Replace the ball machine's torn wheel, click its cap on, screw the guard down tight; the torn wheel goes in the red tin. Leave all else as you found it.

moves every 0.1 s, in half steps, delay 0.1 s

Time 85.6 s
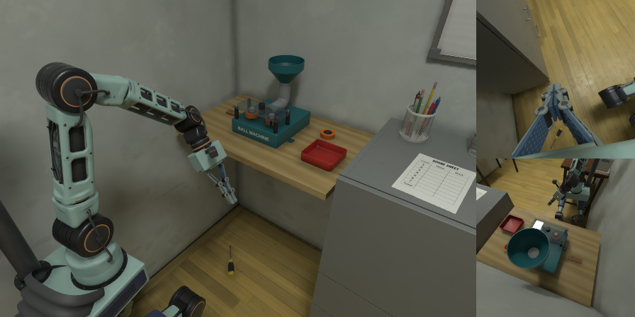C535 R490665434544583466431507428000e410559402

R500542500e500542500
R500536500e498540498
R500528500e495538493
R500518500e497528493
R500510500e498512498
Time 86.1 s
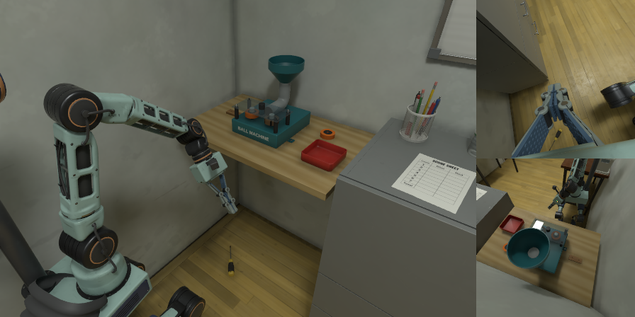C535 R490675434544583466431507428000e410570402

hold
hold
hold
hold
R500526502500500500510
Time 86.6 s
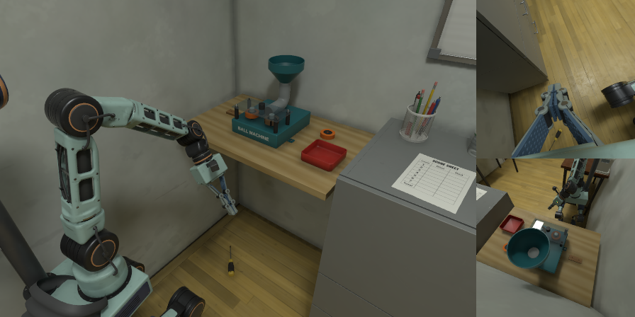C535 R490677434544583466431507428000e410572401

R499556506
R498582510
R497596514500500500511
R497608516
R497610516502498500507
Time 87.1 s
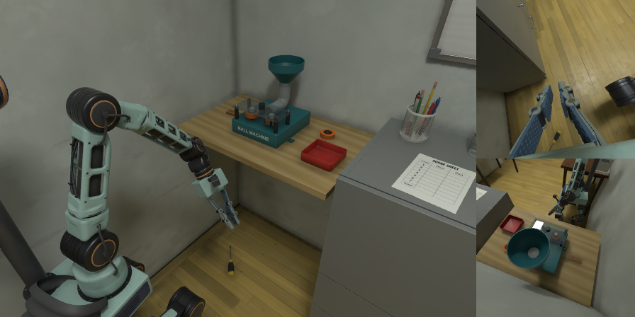C535 R490696436544583465431507428016e416575412

R495608515
R495610515502500500507
R497612516
R497608514502500500507
R497608514
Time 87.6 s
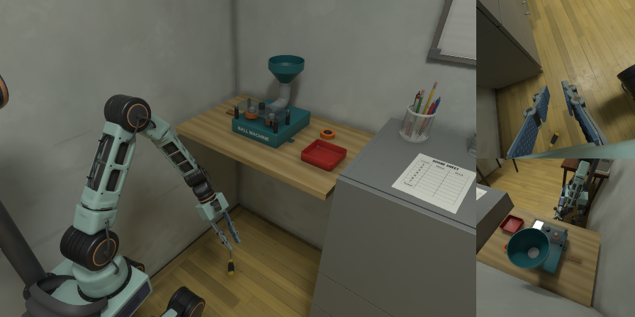C535 R489726440544583465431507428030e425589434

R497608516502498500507
R497610516
R497606516500498500505
R497596514
R498582512
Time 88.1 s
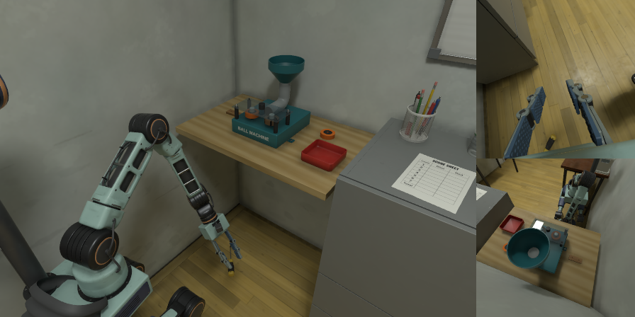C535 R488755444544583465431506428045e430612455

R499560508
R499540506
R499520504
R500508502502500500503
R500500500
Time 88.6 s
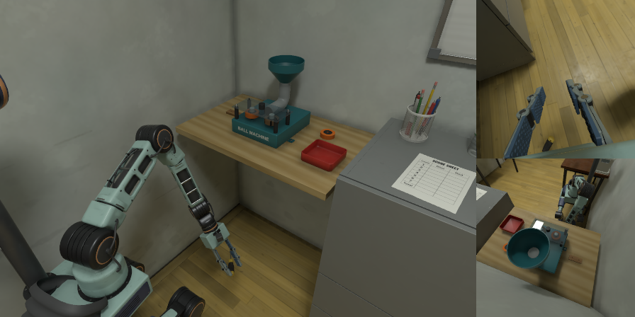C535 R488768446544583466431507428046e430626463

hold
hold
hold
R498504502
R493524505506504503500
R485556514516510511500
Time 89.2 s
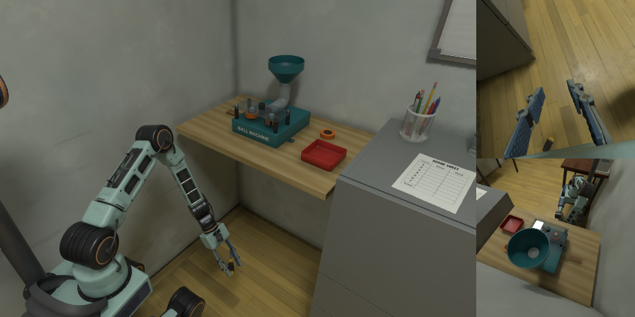C535 R487768446544583467431507428049e430626463

R475592526527516521500
R464618540538522527500
R454632550547528531500
R447634565557536535500
R449618576560542536500
